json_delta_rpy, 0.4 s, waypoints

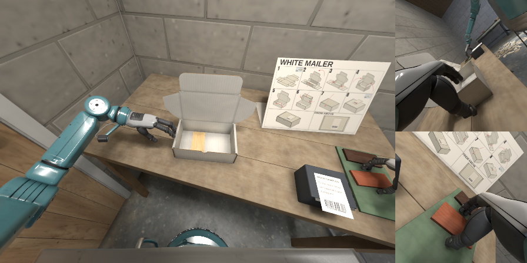R 337 -628 24, 3 -1 -100, 99 -13 3, 71, tips 15 4 124, 22 89 126, 4 89 125. L 474 130 91, -1 -47 -88, 2 88 -47, 72, tips 15 -3 125, 21 -90 126, 4 -90 126. Base. Head 0 52. Camera 157 0 521, 62 0 -78, 0 -100 0

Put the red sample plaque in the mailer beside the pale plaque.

{"right": {"position": {"x": -1.7, "y": -0.1, "z": -4.1}, "rotation": {"roll": -0.1, "pitch": 0.2, "yaw": -0.5}, "grip": 0.51, "thumb": {"thumb_x": 0.1, "thumb_y": 12.2, "thumb_z": 0.0}, "index": {"index_x": 0.0, "index_y": -10.9, "index_z": 0.0}, "middle": {"middle_x": 0.0, "middle_y": -12.1, "middle_z": 0.0}}, "left": {"position": {"x": 0.1, "y": -0.2, "z": -0.1}, "thumb": {"thumb_x": 0.1, "thumb_y": -0.6, "thumb_z": 0.0}, "index": {"index_x": 0.0, "index_y": 0.3, "index_z": 0.0}, "middle": {"middle_x": 0.0, "middle_y": 0.3, "middle_z": 0.0}}, "base": {"forward": 0.0, "left": -0.2, "turn_left": 0.0}, "head": {"pan": 0.1, "tilt": 0.0}}
